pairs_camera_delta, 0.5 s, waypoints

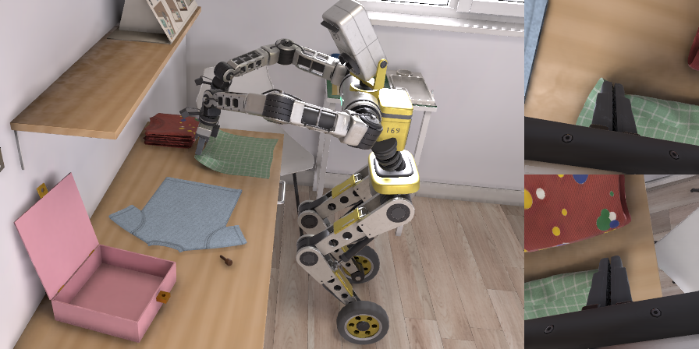R -203 -212 2103, -31 79 52, 9 -52 85, 2. L -221 -84 1899, -30 80 52, 9 -52 85, 2. Base. Camera 1002, 6 -85 -53

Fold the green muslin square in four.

R: position x=+4 y=-5 z=-3 rotation rx=+0.0 ry=+0.0 rz=+0.1 grip=+4 | L: position x=+4 y=-5 z=-4 grip=-2
